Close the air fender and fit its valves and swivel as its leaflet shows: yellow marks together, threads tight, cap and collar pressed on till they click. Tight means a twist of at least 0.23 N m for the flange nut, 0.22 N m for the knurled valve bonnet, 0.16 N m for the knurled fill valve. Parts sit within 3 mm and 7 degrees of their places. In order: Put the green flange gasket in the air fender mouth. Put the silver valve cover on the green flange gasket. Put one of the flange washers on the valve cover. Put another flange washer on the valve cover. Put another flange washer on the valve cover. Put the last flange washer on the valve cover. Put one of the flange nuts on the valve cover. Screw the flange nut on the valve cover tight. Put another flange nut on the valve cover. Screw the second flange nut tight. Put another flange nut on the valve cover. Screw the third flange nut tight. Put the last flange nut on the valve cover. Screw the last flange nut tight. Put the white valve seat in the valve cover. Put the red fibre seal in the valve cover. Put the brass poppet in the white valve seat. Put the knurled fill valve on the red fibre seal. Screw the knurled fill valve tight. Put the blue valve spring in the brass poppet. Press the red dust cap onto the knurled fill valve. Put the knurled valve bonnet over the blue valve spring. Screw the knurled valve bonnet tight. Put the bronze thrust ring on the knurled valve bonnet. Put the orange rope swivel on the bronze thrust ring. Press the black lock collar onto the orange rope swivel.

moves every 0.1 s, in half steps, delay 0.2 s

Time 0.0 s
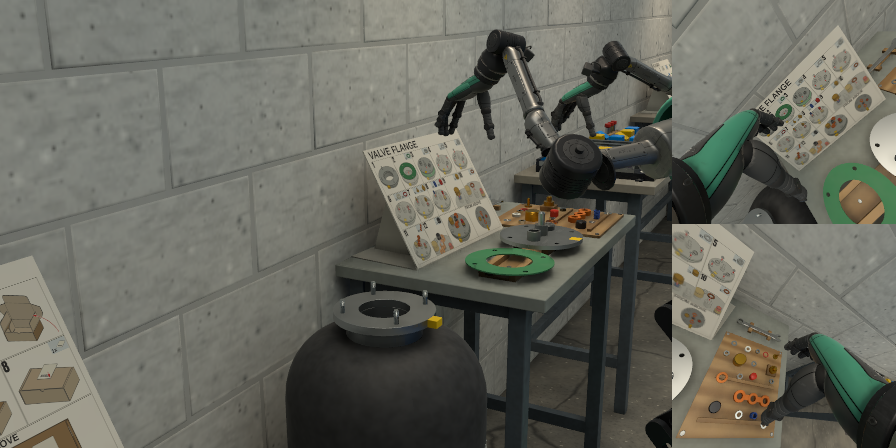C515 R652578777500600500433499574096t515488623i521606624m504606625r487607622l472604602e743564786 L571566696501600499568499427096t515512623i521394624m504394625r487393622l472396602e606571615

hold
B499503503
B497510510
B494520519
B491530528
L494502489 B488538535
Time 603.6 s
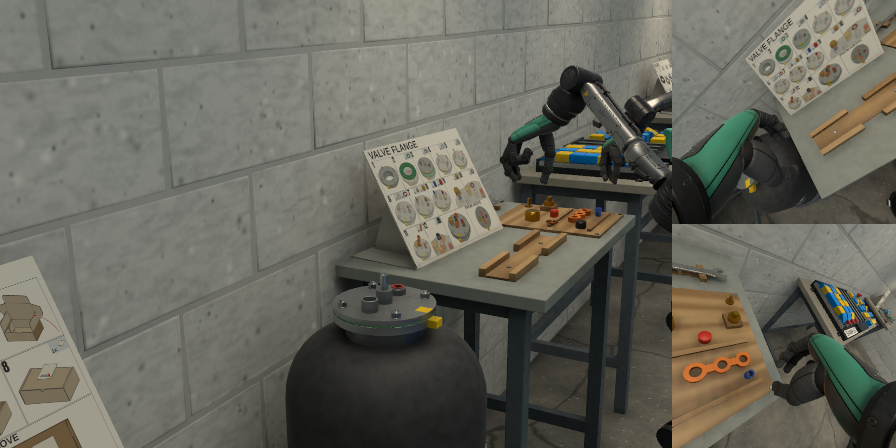C515 R683613788499600500487500599020t515529625i524564625m506564625r490540566l479539560e768544780 L596583653501600500581499442044t515483625i524424625m506423625r490460566l478461560e642578570

hold
hold
hold
hold
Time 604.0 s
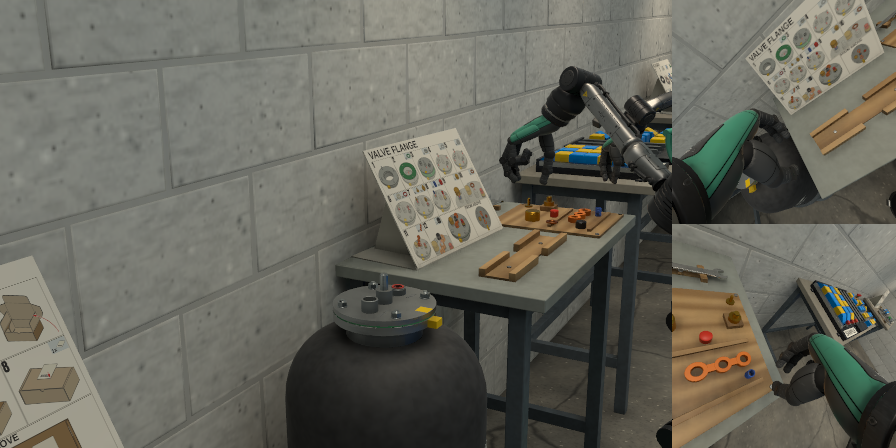C515 R683613788499600500487500599020t515529625i524564625m506564625r490540566l479539560e768544780 L596583653502600500581499442044t515483625i524424625m506423625r490460566l478461560e642578570

hold
R482502511
R463508523
R442512537
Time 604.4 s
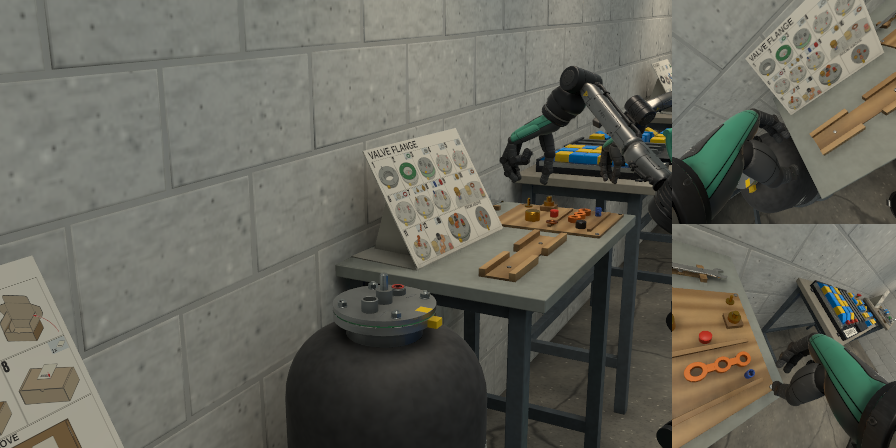C515 R683613788499600500487500599020t515529625i524564625m506564625r490540566l479539560e768544780 L596583653502600500581499442044t515483625i524424625m506423625r490460566l478461560e642578571

R427516549
R416518555
R409518557
R409516559
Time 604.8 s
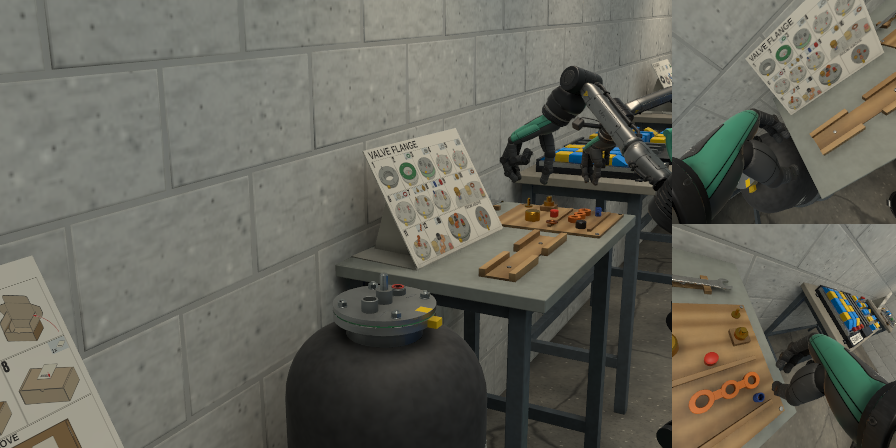C515 R670615797500600500487500599020t515529625i524564625m506564625r490540566l479539560e758544780 L596583653501600500581499442044t515483625i524424625m506423625r490460566l478461560e642578570

R409518559502498500500
R409518557e411520476
R411518556
R423514550
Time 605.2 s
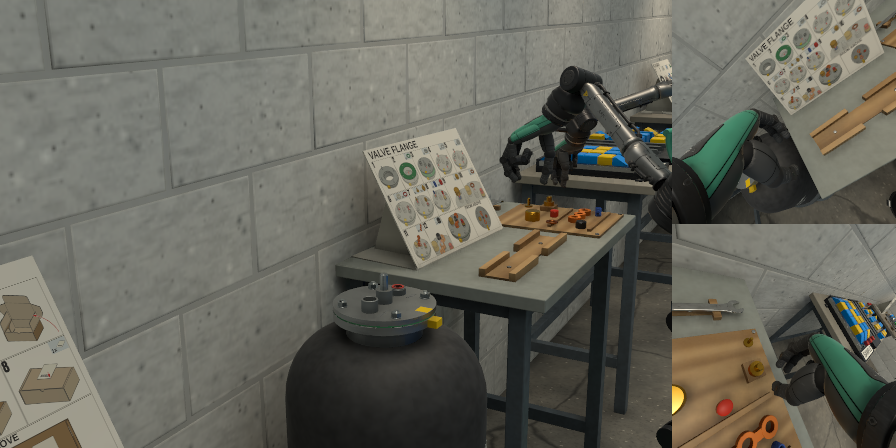C515 R651619809501600499487501599020t515529625i524564625m506564625r490540566l479539560e740548779 L596583653501600500581499442044t515483625i524424625m506423625r490460566l478461560e642578570

R439512539
R460508527
R476504518
R488500510
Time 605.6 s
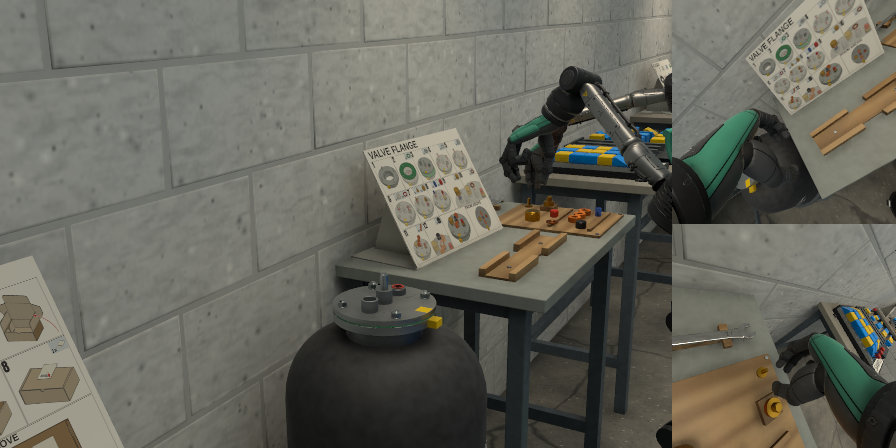C515 R637622818501600499487501599020t515529625i524564625m506564625r490540566l479539560e722554772 L596583653501600500581499442044t515483625i524424625m506423625r490460566l478461560e642578571

R493500505502500502500
R495498503
R498500502
hold
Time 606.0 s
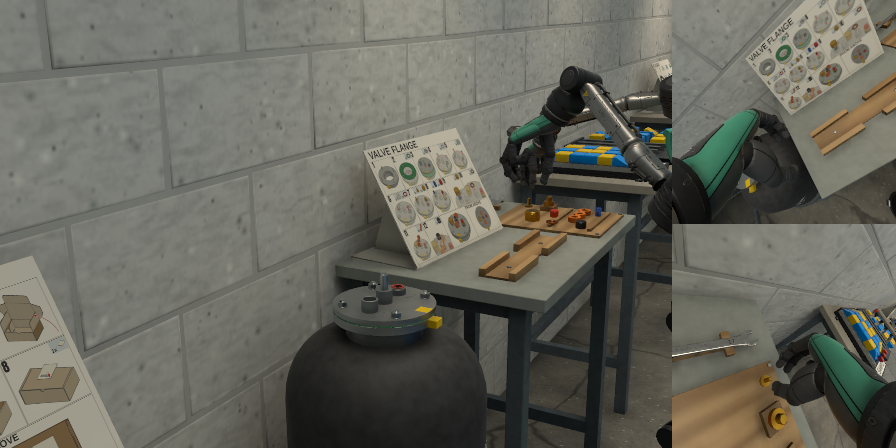C515 R634623820500600500487500599020t515529625i524564625m506564625r490540566l479539560e718557770 L596583653502600500581499442044t515483625i524424625m506423625r490460566l478461560e642578571

R500500500
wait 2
R502514500
R504530501
R504540501
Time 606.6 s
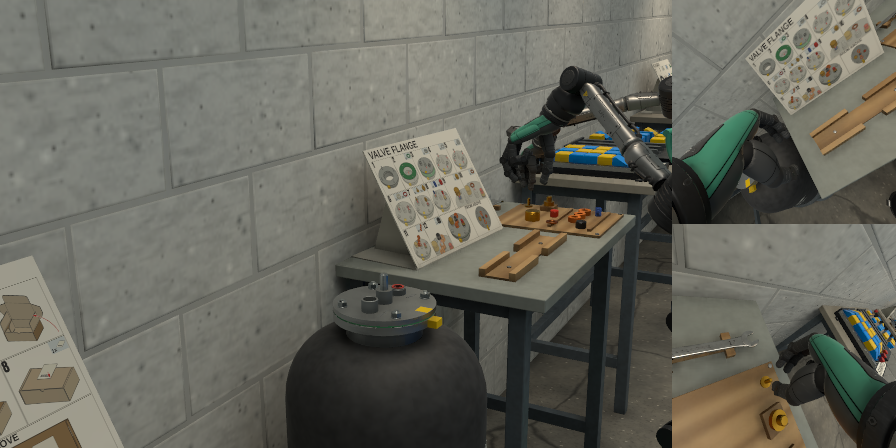C515 R634623821500600500487500599020t515529625i524564625m506564625r490540566l479539560e718557770 L596583653502600500581499442044t515483625i524424625m506423625r490460566l478461560e642578571

R502538500
R500530500
R500522500
hold
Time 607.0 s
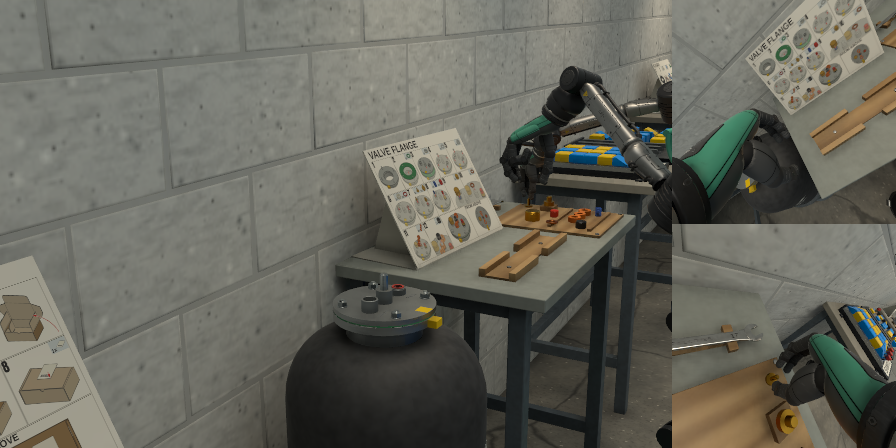C515 R634631821500600500487500599020t515529625i524564625m506564625r490540566l479539560e717560770 L596583653502600500581499442044t515483625i524424625m506423625r490460566l478461560e642578571

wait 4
R502500500
hold
hold
hold
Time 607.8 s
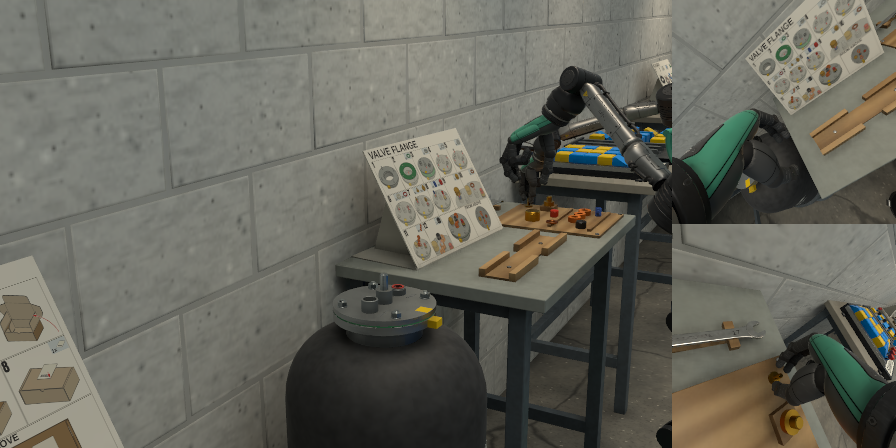C515 R634633821500600500487500599020t515529625i524564625m506564625r490540566l479539560e717562770 L596583653502600500581499442044t515483625i524424625m506423625r490460566l478461560e642578571

Rt500506500i500495500m500495500
hold
Rt500506500i500495500m500495500
Rt500505500i500495500m500495500
Rt500505500i500495500m500495500
Rt500505500i500495500m500495500
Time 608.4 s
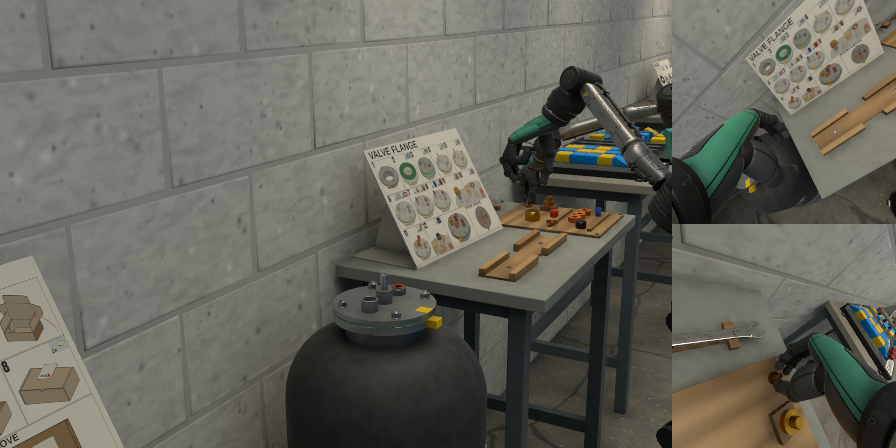C515 R635633821500600500487500599010t515535625i524560625m506559625r490540566l479539560e717562770 L596583653502600500581499442044t515483625i524424625m506423625r490460566l478461560e642578571

Rt500505500i500494500m500495500
Rt500502499i500498499m500499499
Rt500504498i499498499m500499499r500500498l500500499
Rr500500497l500500498
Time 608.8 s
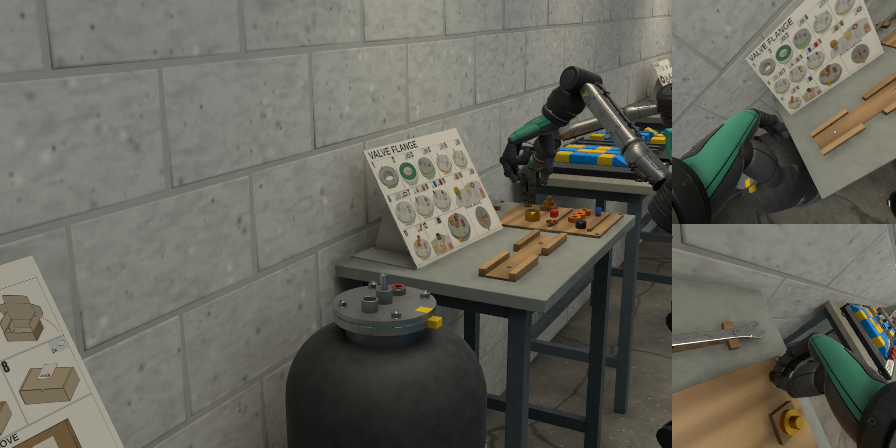C515 R635633821500600500487500599000t515539625i524555626m506554626r490540566l479539560e717562770 L596583653502600500581499442044t515483625i524424625m506423625r490460566l478461560e642578571

Rt500506498i499497499m500497499l500500497
Rt500505499r500500497
R500492500
R500480500
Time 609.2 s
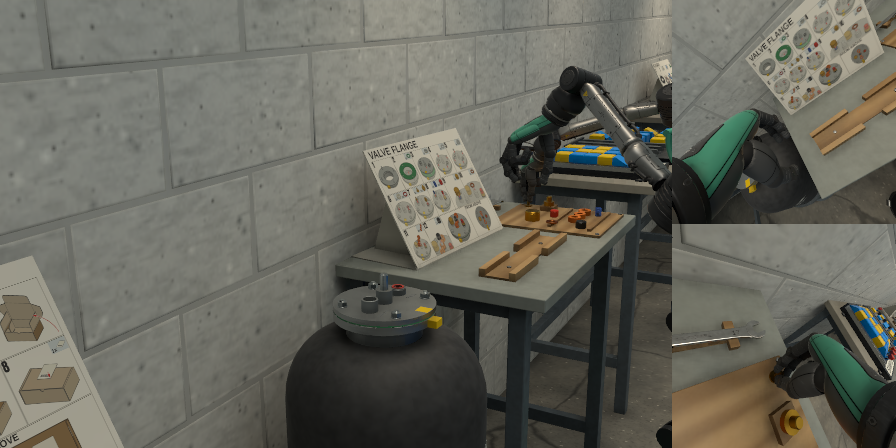C515 R635633821500600500487500599000t515540624i524554626m506554625r490540564l479540558e717562770 L596583653502600500581499442044t515483625i524424625m506423625r490460566l478461560e642578571

R502462500
R502444498
R513436478
R525440446
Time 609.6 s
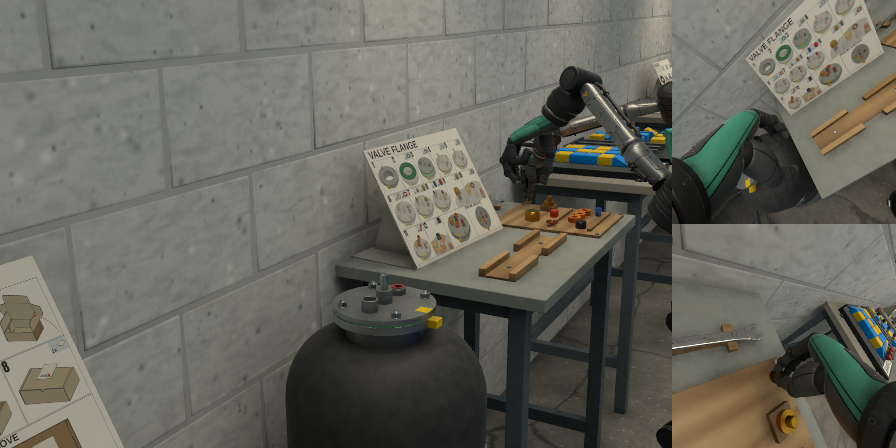C515 R635629821500600500487500599000t515541624i524554625m506553625r490540562l479539556e718560770 L596583653502600500581499442044t515483625i524424625m506423625r490460566l478461560e642578571

R542454423500502500500
R549468408
R552478402498504498500
R551480400498504498500
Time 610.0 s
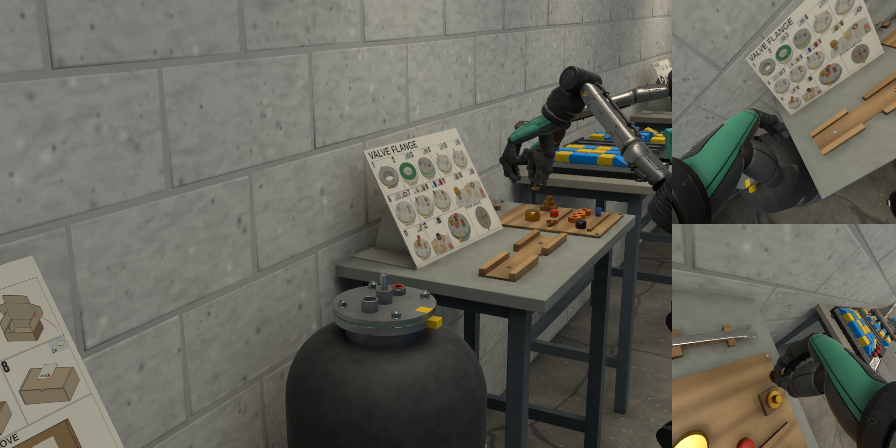C515 R639617812499600501487499599000t515541624i524554625m506553625r490540562l479539556e726550774 L596583653502600500581499442044t515483625i524424625m506423625r490460566l478461560e642578571

R551480400
R551480398498502498500
R552482400498504498500e521470498
R549482406
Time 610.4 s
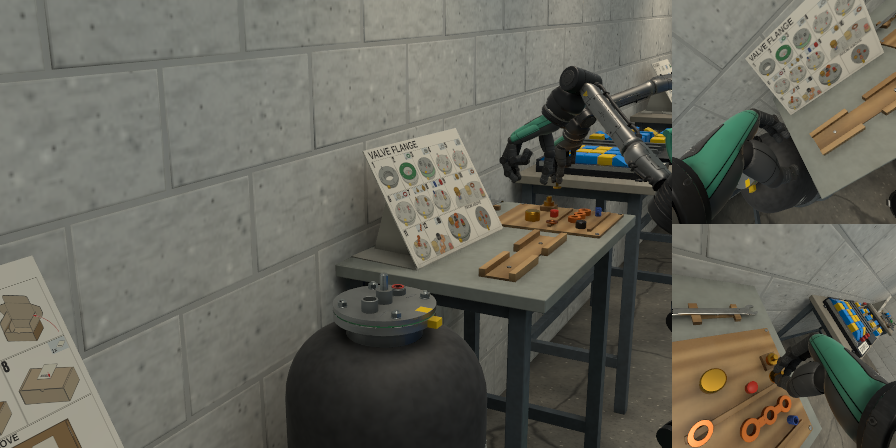C515 R649613791499600501489499599000t515541624i524554625m506553625r490540562l479539556e735543776 L596583653502600500581499442044t515483625i524424625m506423625r490460566l478461560e642578571

R543484419
R533490437498502498500
R520494461
R510498482
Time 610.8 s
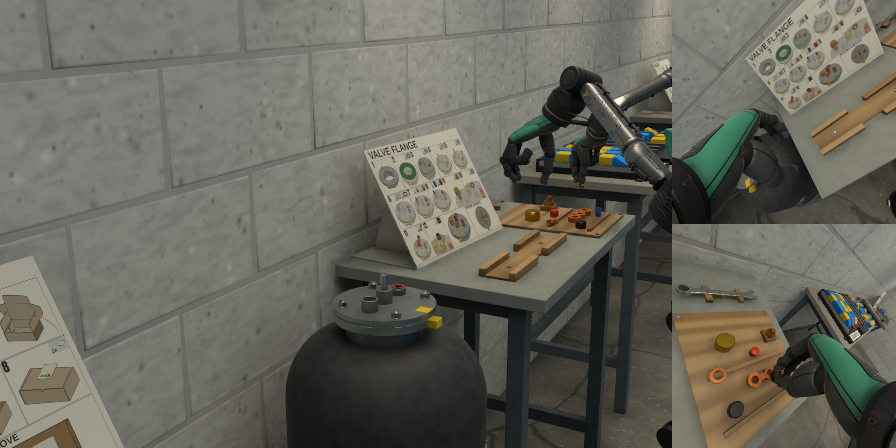C515 R659609772499600501491499600000t515541624i524554625m506553625r490540562l479539556e738538776 L596583653502600500581499442044t515483625i524424625m506423625r490460566l478461560e642578570

hold
R500500500
hold
hold
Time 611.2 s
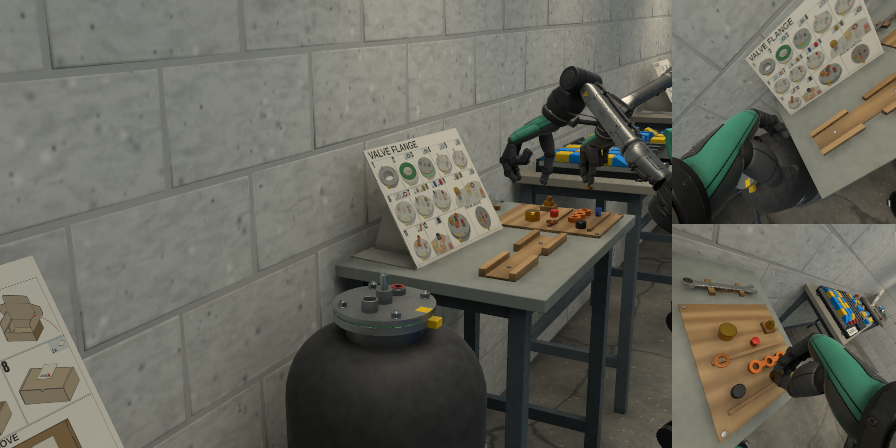C515 R662608767500600501491499600000t515541624i524554625m506553625r490540562l479539556e739537775 L596583653502600500581499442044t515483625i524424625m506423625r490460566l478461560e642578570

hold
B500502501
B501507503
B501513505
R496498497 B501519507
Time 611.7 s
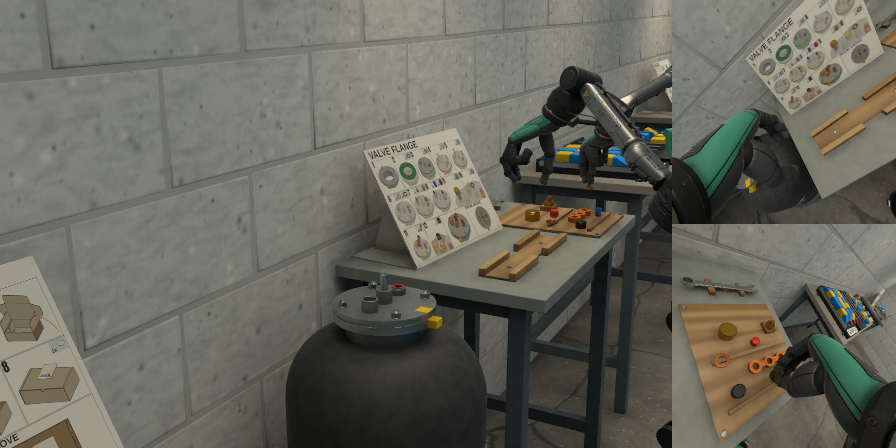C515 R661608767500600501491499600000t515541624i524554625m506553625r490540562l479539556e738537775 L596583653501600500581499442044t515483625i524424625m506423625r490460566l478461560e642578570

B502524509
B503529511
B503533513
B503538515
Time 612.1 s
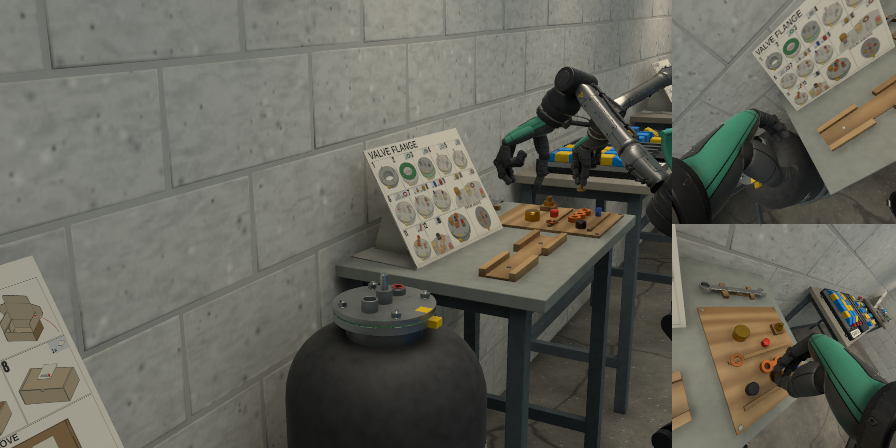C515 R654608761500600501489499599000t515541624i524554625m506553625r490540562l479539556e731537771 L591583645501600500583499444044t515483625i524424625m506423625r490460566l478461560e638578564

B503542517
B503547518
B503551519
B504555521
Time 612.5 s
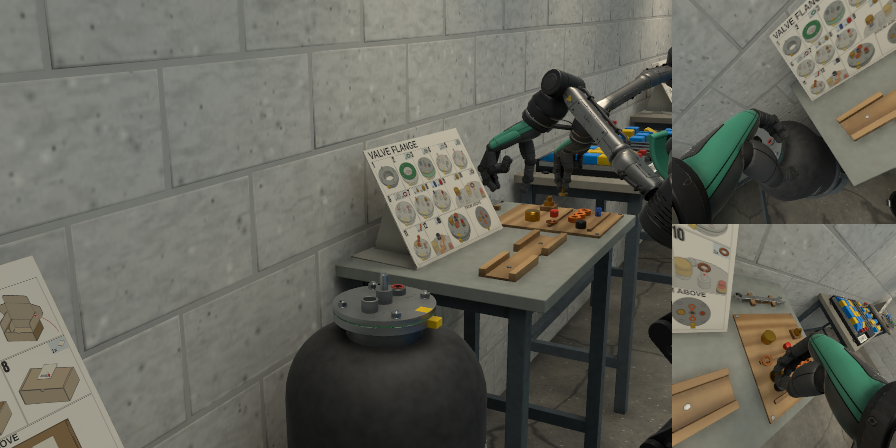C515 R638608748500600501485499599000t515541624i524554625m506553625r490540562l479539556e714537761 L580583630501600500585499447044t515483625i524424625m506423625r490460566l478461560e631578550

B504557523
B504560523
B504562524
B504564525
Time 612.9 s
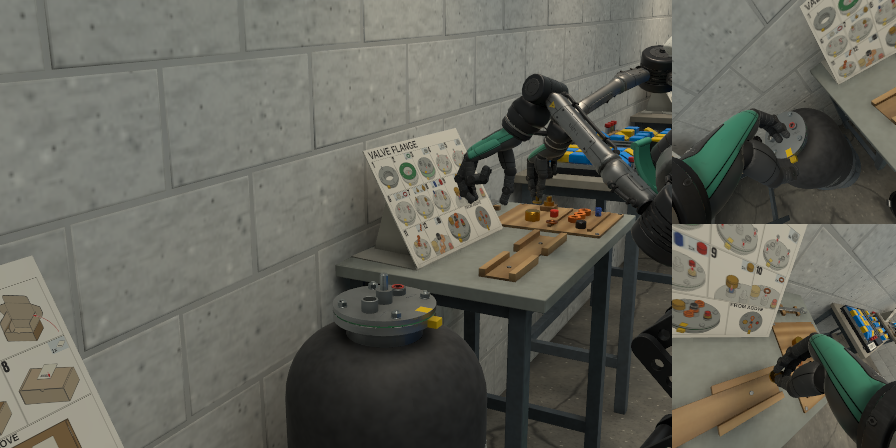C515 R616608727500600501479499598000t515541624i524554625m506553625r490540562l479539556e692537745 L565583606501600500588499452044t515483625i524424625m506423625r490460566l478461560e621578530

B504565526
B504566525
B505567526
B505567526
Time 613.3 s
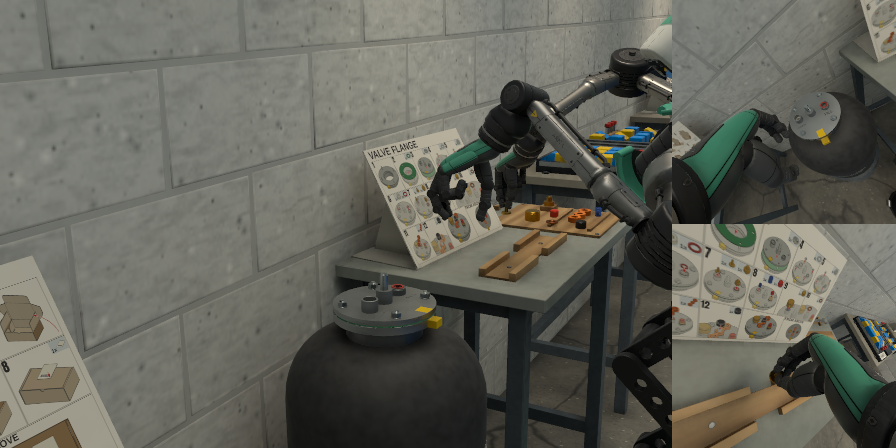C515 R592608702500600501472499596000t515541624i524554625m506553625r490540562l479539556e666537725 L550583577502600500591499459044t515483625i524424625m506423625r490460566l478461560e611578505

B504566526
B504565525
B504564525
B504562524
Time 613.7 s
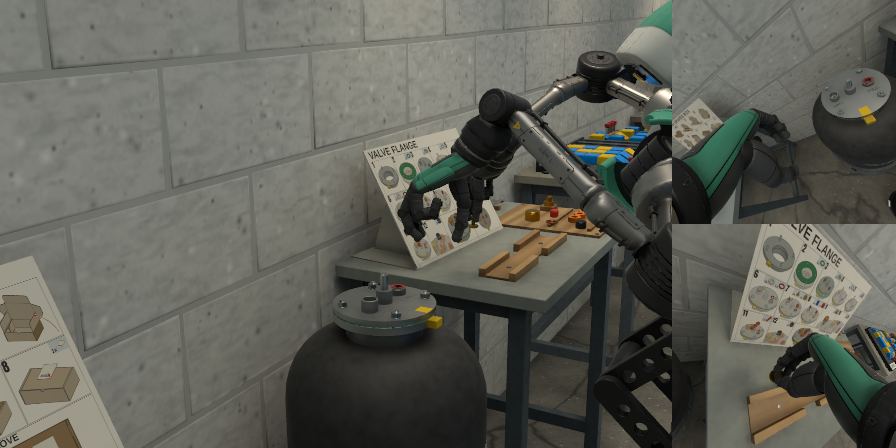C515 R569608673500600501465499594000t515541624i524554625m506553625r490540562l479539556e641537702 L536583546502600500594499466044t515483625i524424625m506423625r490460566l478461560e603578479

B504559523
B504557522
B504554521
B504550519
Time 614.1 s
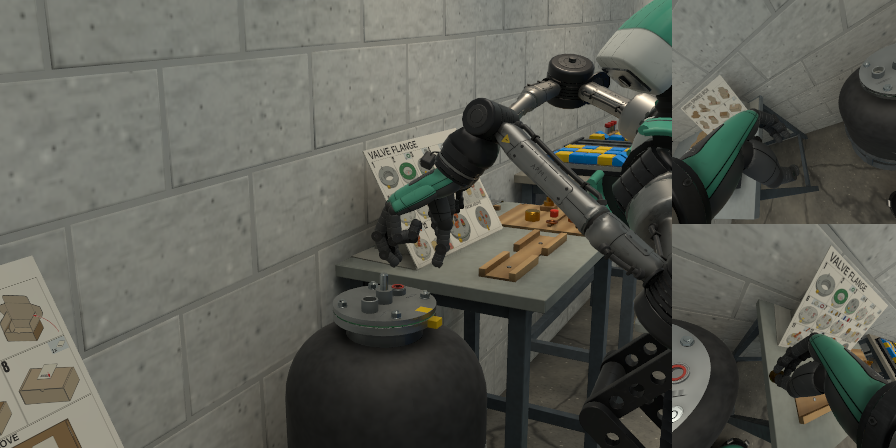C515 R549608645500600501459499591000t515541624i524554625m506553625r490540562l479539556e619537679 L525583516502600501596499472044t515483625i524424625m506423625r490460566l478461560e596578454

B503546518
B503542517
B503538515
B503533513
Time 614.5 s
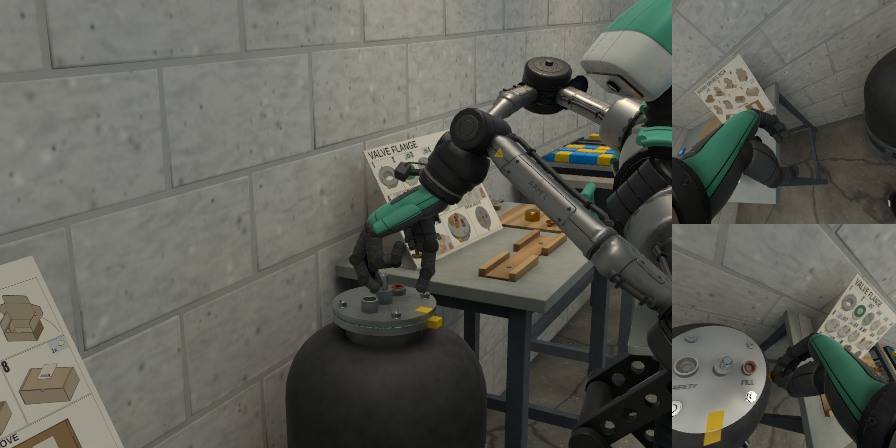C515 R535608621500600501454499589000t515541624i524554625m506553625r490540562l479539556e603537659 L518583490502600501597499478044t515483625i524424625m506423625r490460566l478461560e593578433

B502528511
B502523509
B501518506
B501512504
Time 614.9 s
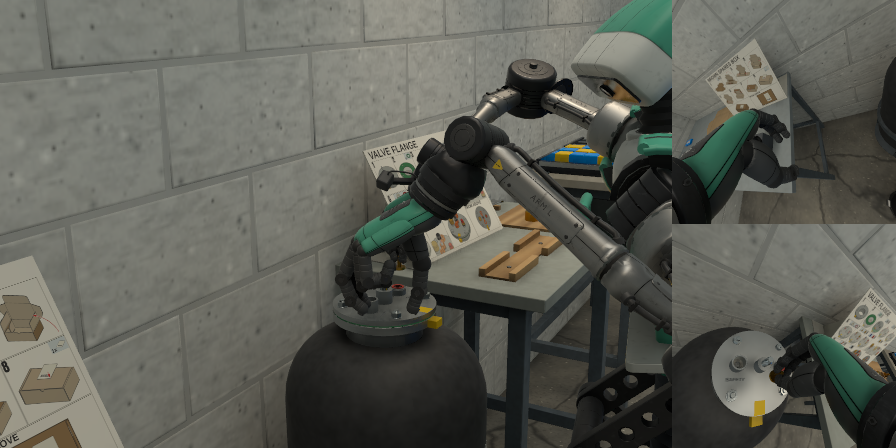C515 R525608604500600501450499587000t515541624i524554625m506553625r490540562l479539556e592537645 L514584473502600501598499482044t515483625i524424625m506423625r490460566l478461560e591578418

B501506503
hold
hold
hold
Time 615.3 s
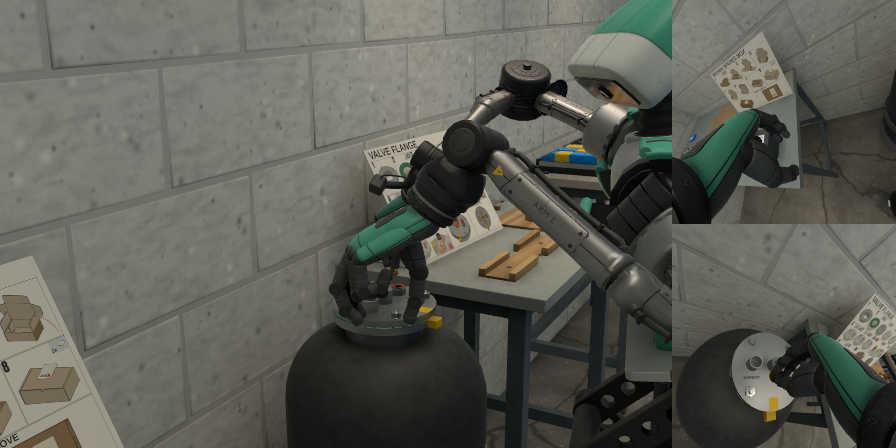C515 R522608597500600501449499586000t515541624i524554625m506553625r490540562l479539556e588537639 L513583466501600501599499483044t515483625i524424625m506423625r490460566l478461560e590578413

hold
hold
hold
hold
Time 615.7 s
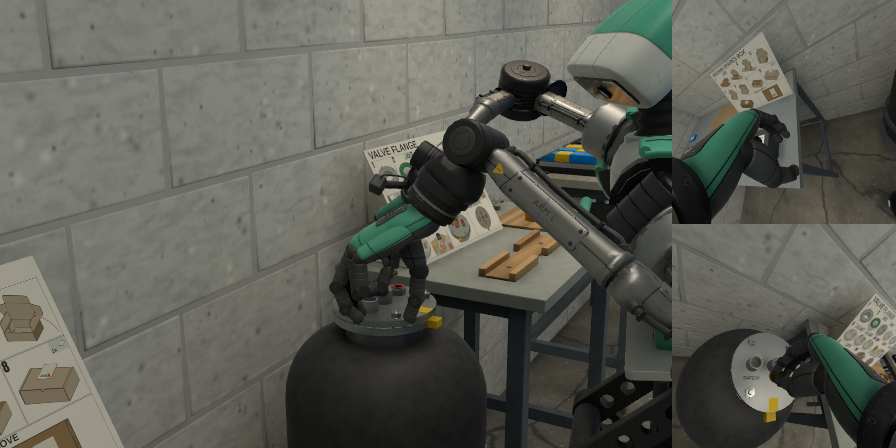C515 R522608598500600501449499586000t515541624i524554625m506553625r490540562l479539556e588537639 L513583467501600501599499483044t515483625i524424625m506423625r490460566l478461560e590578413

hold
R483502505
R464506507
R451520509
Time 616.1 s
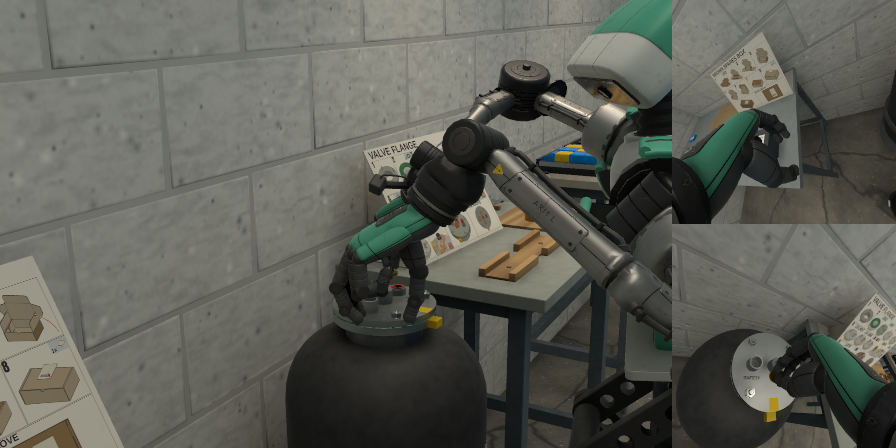C515 R522608598500600501449499586000t515541624i524554625m506553625r490540562l479539556e588537639 L513583467501600501599499483044t515483625i524424625m506423625r490460566l478461560e590578413

R453534509
R470540506
R489538502
R500528500498500502500
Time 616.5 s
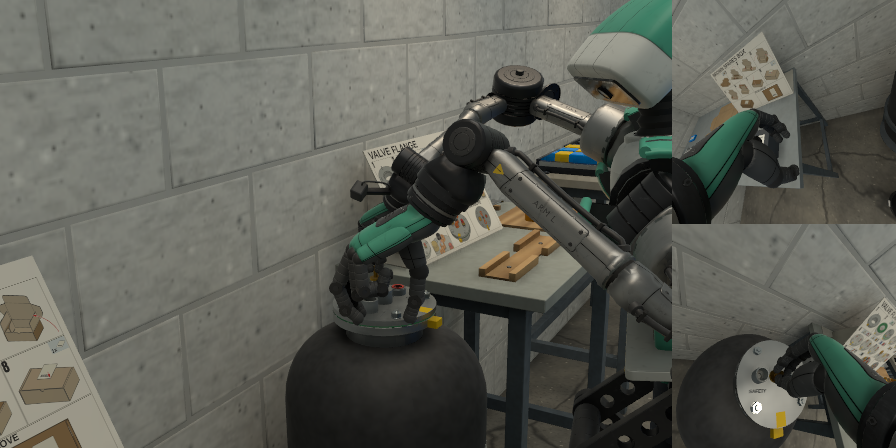C515 R514612600500600501449500586000t515541624i524554625m506553625r490540562l479539556e584540636 L513583467501600501599499483044t515483625i524424625m506423625r490460566l478461560e590578413

R500516500
R500508500
R500506500
hold
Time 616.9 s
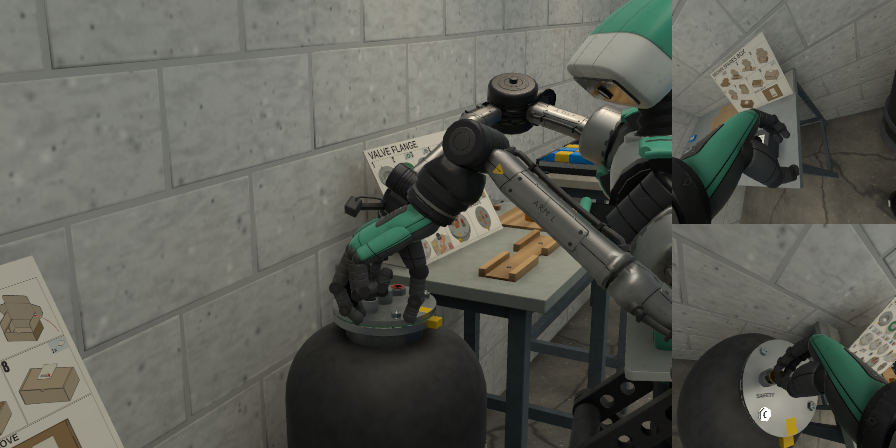C515 R512618600500600500449500586000t515541624i524554625m506553625r490540562l479539556e582543636 L513583467501600501599499483044t515483625i524424625m506423625r490460566l478461560e590578413

hold
hold
R500500500
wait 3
R500506498
R500512498502500500500
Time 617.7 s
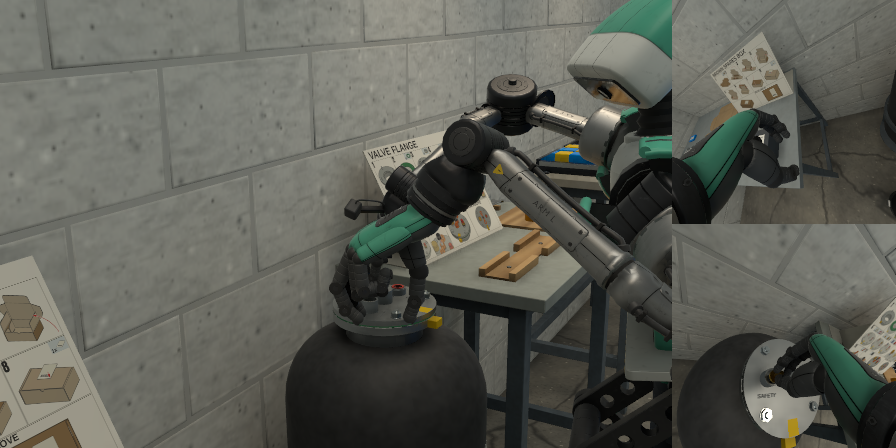C515 R512619600499600500449500586000t515541624i524554625m506553625r490540562l479539556e582544636 L513583467501600501599499483044t515483625i524424625m506423625r490460566l478461560e590578413

R500514498
R500512500
hold
hold
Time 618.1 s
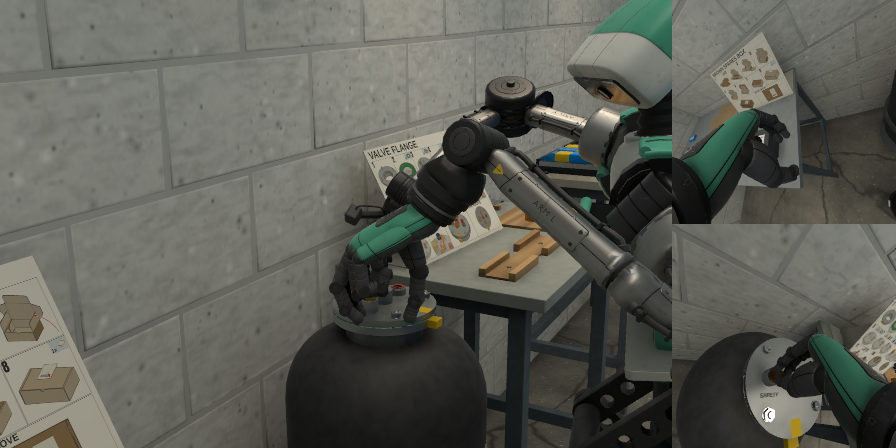C515 R512622600499600501449499586000t515541624i524554625m506553625r490540562l479539556e581545635 L513583467501600501599499483044t515483625i524424625m506423625r490460566l478461560e590578413

R500500500
hold
hold
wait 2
R500504500
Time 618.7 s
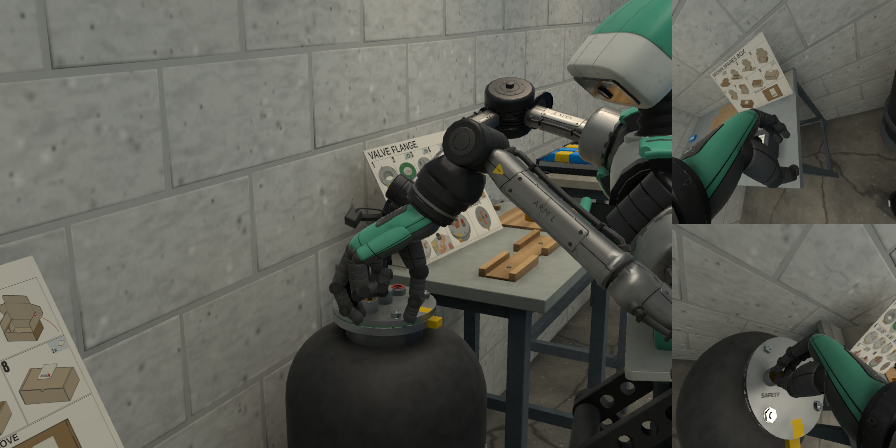C515 R512622600499600501449499586000t515541624i524554625m506553625r490540562l479539556e581545635 L513583467501600501599499483044t515483625i524424625m506423625r490460566l478461560e590578413

R500508500
R502508500
hold
hold
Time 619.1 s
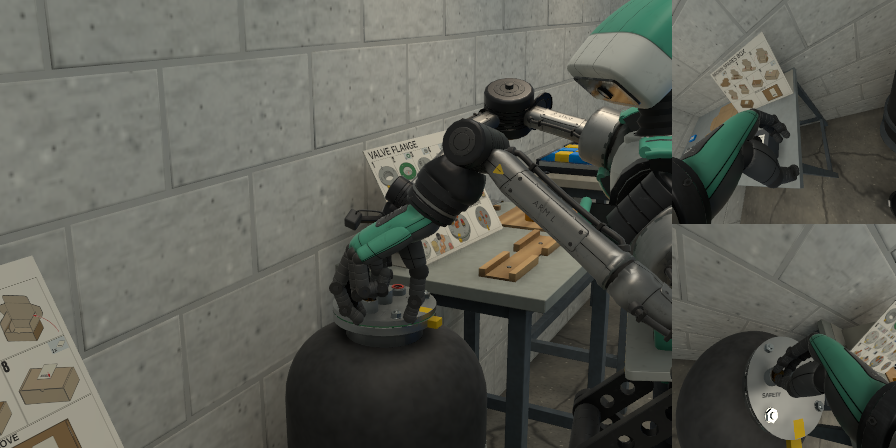C515 R512624600499600501449499586000t515541624i524554625m506553625r490540562l479539556e581546635 L513583467501600501599499483044t515483625i524424625m506423625r490460566l478461560e590578413

R500498500
hold
hold
hold
hold
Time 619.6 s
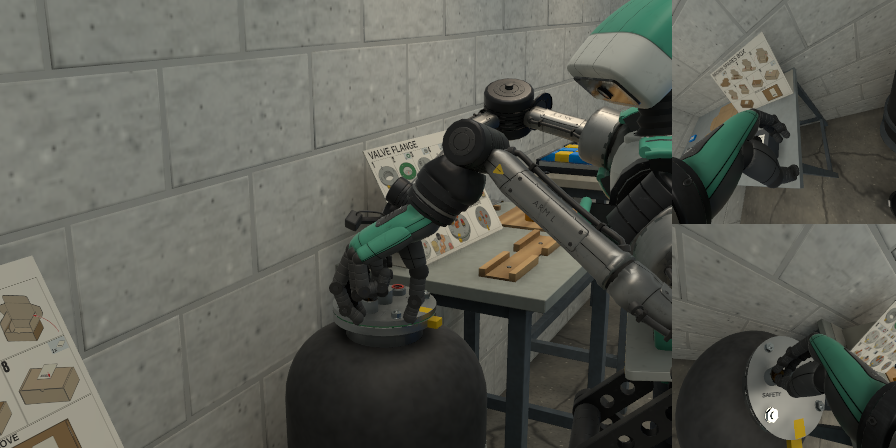C515 R512624600499600501449499586000t515541624i524554625m506553625r490540562l479539556e581546635 L513583467501600501599499483044t515483625i524424625m506423625r490460566l478461560e590578413

hold
hold
Rr500501499l500500499
Rt500501500i500499500m500501500r500501501l500500501
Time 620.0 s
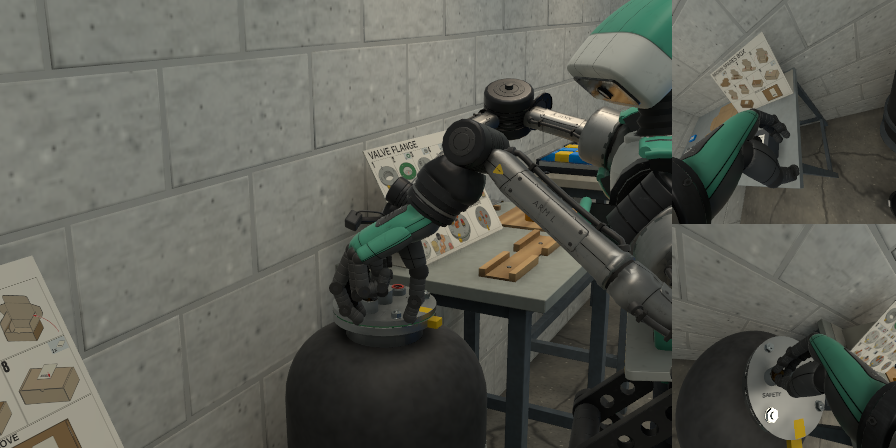C515 R512624600499600501449499586000t515541624i524554625m506553625r490540562l479539556e581546635 L513583467501600501599499483044t515483625i524424625m506423625r490460566l478461560e590578413

Rt500495500i500504500m500506500r500500502l500500502
Rt500492500i500506500m500508501l500499503
Rt500492500i500506500m500508501r500500502l500500502
Ri499505499m500506500r500500502
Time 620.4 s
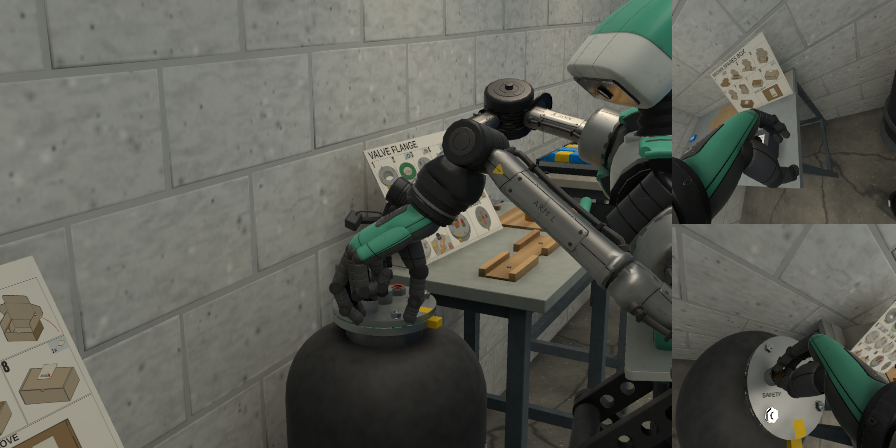C515 R512624600499600501449499586002t515539624i524556626m506555625r490541563l479539558e581546635 L513583467501600501599499483044t515483625i524424625m506423625r490460566l478461560e590578413

hold
Ri500501500m500501500
Rm500499500r500500501
R498498500i500499500
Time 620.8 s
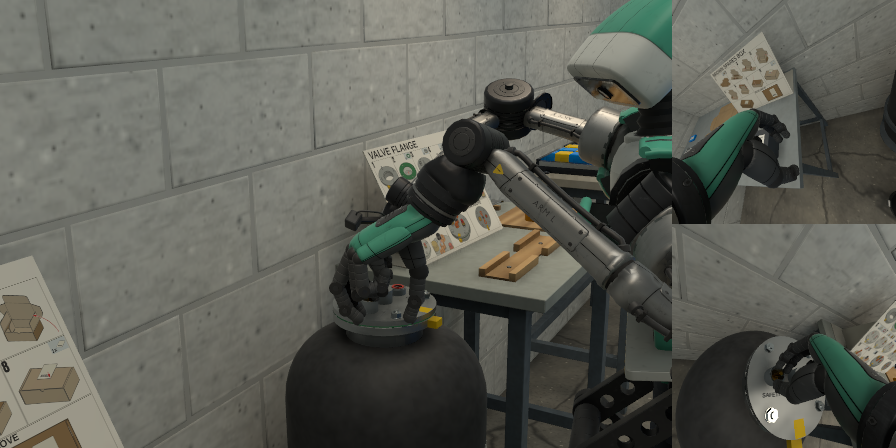C515 R512624600499600501449499586015t515532624i524563625m506563625r490540565l478539559e581546635 L513583467501600501599499483044t515483625i524424625m506423625r490460566l478461560e590578413

R498496500i500499500
R500486498
R502472500
R502456500
R507448505500498500500
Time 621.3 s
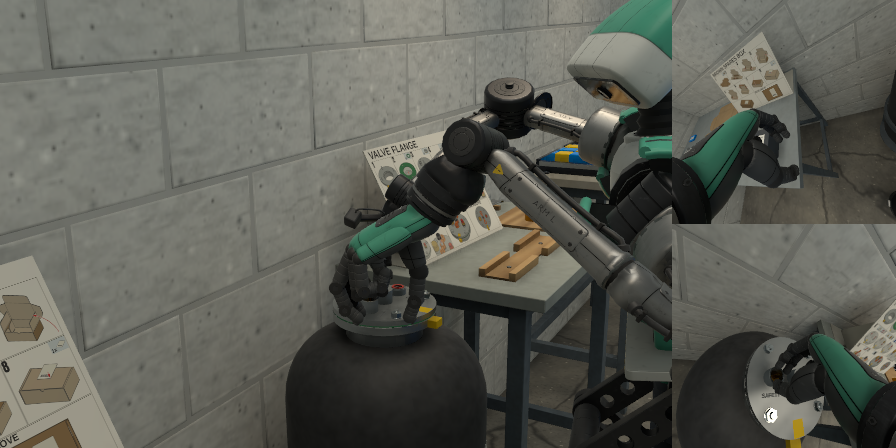C515 R512622600499600501449499586015t515532625i524562625m506562625r490540566l478539559e581545635 L513583467501600501599499483044t515483625i524424625m506423625r490460566l478461560e590578413

R531458527500496500500
R554476547500496500500
R564492556500496500500
R559498553500496498500
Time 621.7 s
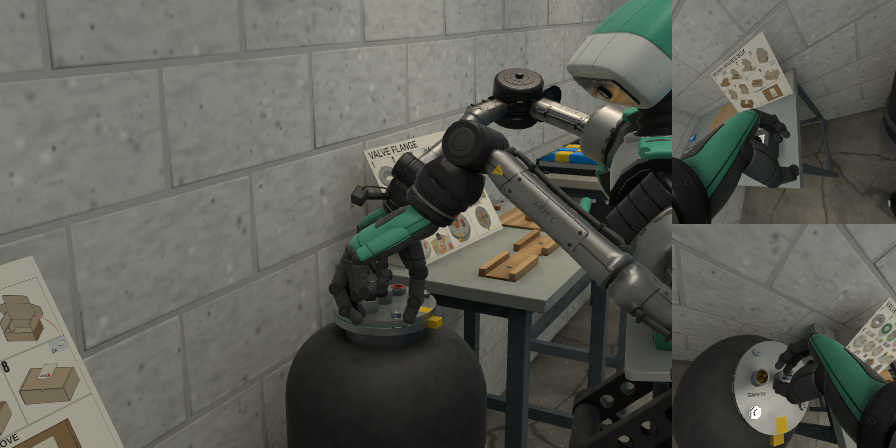C515 R516613603499600501448499585015t515532625i524561625m506562625r490540566l478539559e585541638 L512583467501600501599499483044t515483625i524424625m506423625r490460566l478461560e590578413

R547500540500496498500e552498535
R533500527e540496524
R518500514500498500500
hold
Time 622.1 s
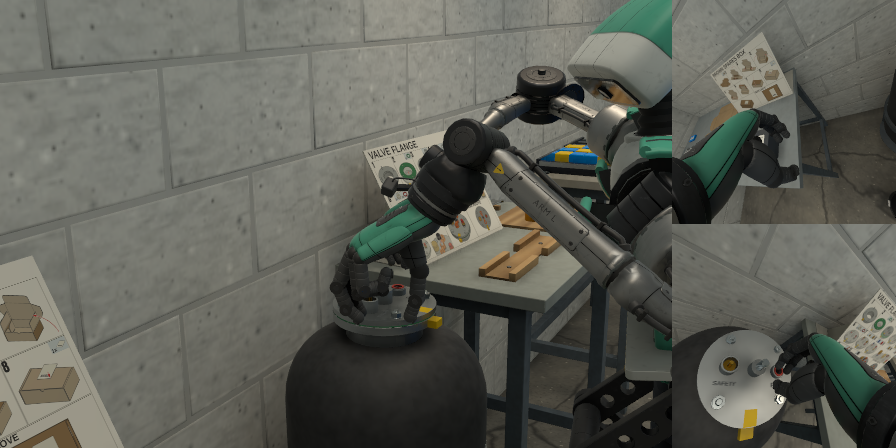C515 R527613613499600500445499584015t515532625i524561625m506562625r490540566l478539559e599541648 L513583467501600501599499483044t515483625i524424625m506423625r490460566l478461560e590578413

hold
hold
B500499499
B500495498
B499490496
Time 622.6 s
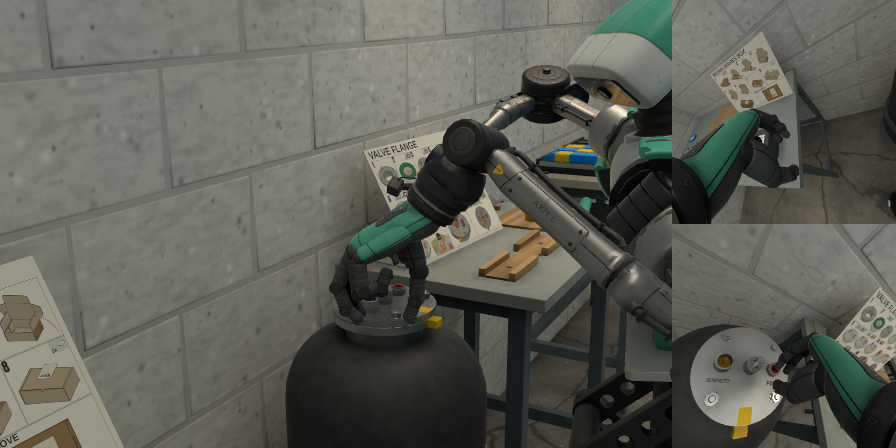C515 R529613614499600500445499583015t515532625i524561625m506562625r490540566l478539559e602541650 L513583467501600501599499483044t515483625i524424625m506423625r490460566l478461560e590578413

B498484494
B498479492
B498474490
B497469488
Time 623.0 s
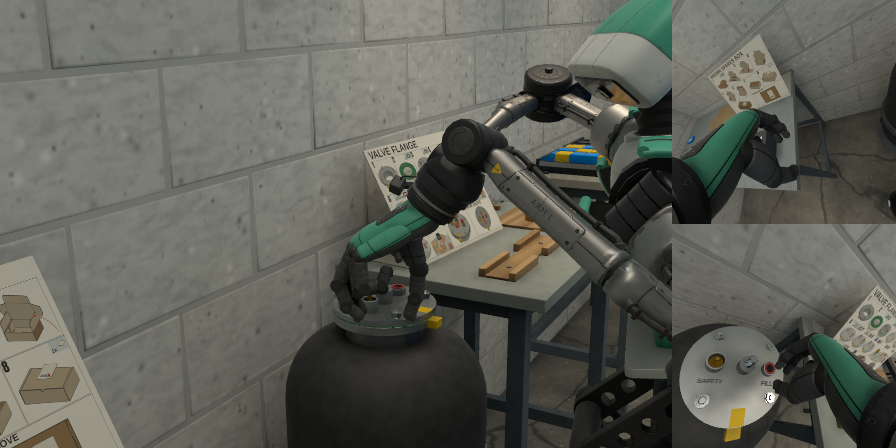C515 R531613618499600501446499584015t515532625i524561625m506562625r490540566l478539559e604541654 L513584471502600501598499482044t515483625i524424625m506423625r490460566l478461560e591578417

B496464486
B495460484
B495456482
B495451481
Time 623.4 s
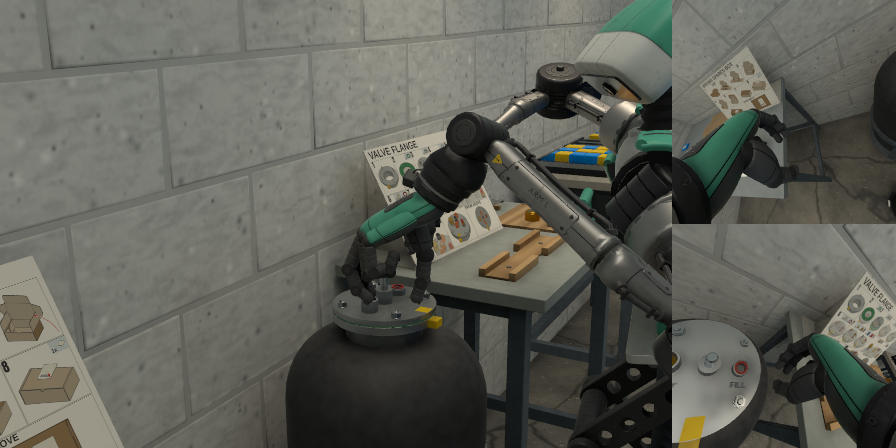C515 R539613632499600501448499586015t515532625i524561625m506562625r490540566l478539559e614541666 L517584486502600501598499479044t515483625i524424625m506423625r490460566l478461560e592578429

B495447480
B494445478
B493442477
B493440476
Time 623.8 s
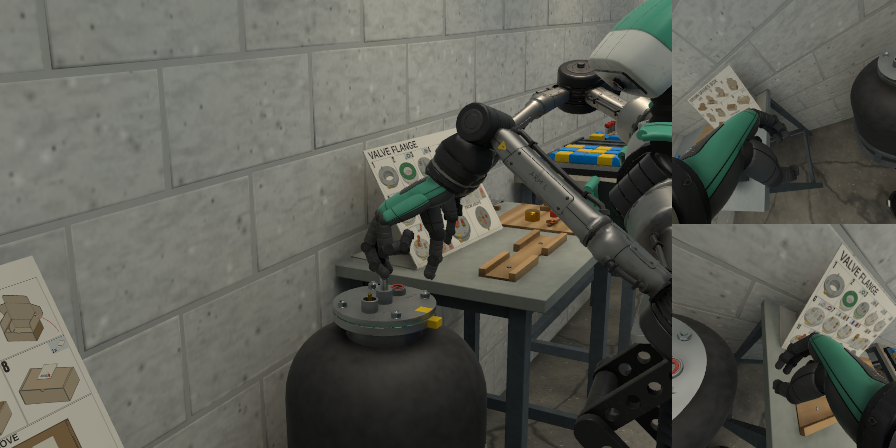C515 R554613655499600501453499588015t515532625i524561625m506562625r490540566l478539559e630541684 L523583510502600501596499474044t515483625i524424625m506423625r490460566l478461560e595578449

B493437475
B493436474
B492435474
B492435474
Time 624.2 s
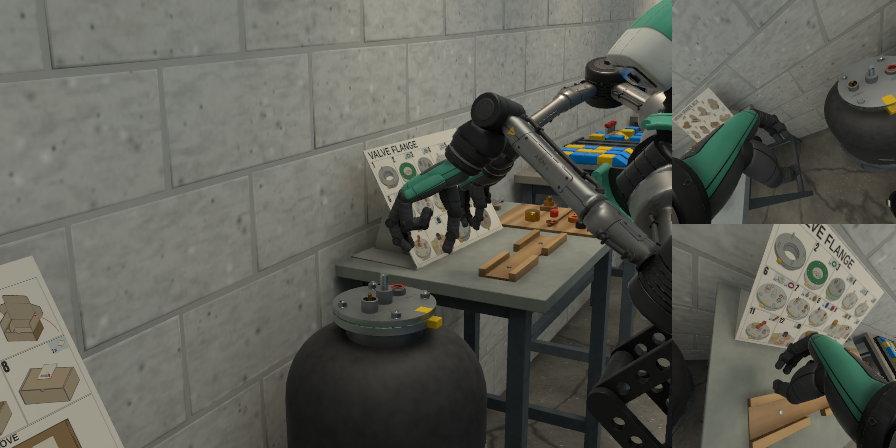C515 R574613682499600501459499591015t515532625i524561625m506562625r490540566l478539559e652541705 L533583539502600500594499467044t515483625i524424625m506423625r490460566l478461560e601578473

B492434474
B493434474
B493434474
B493435475
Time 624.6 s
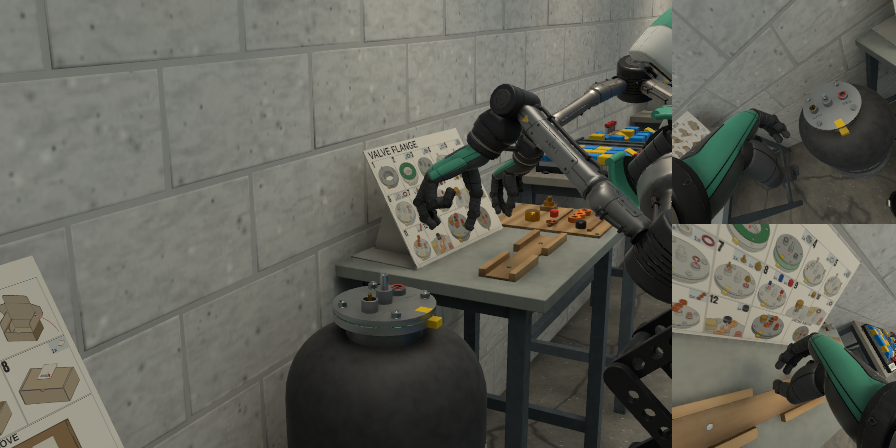C515 R597613710499600501466499594015t515532625i524561625m506562625r490540566l478539559e677541727 L547583571502600500592499460044t515483625i524424625m506423625r490460566l478461560e609578500

B493437476
B493440476
B493442477
B494444478
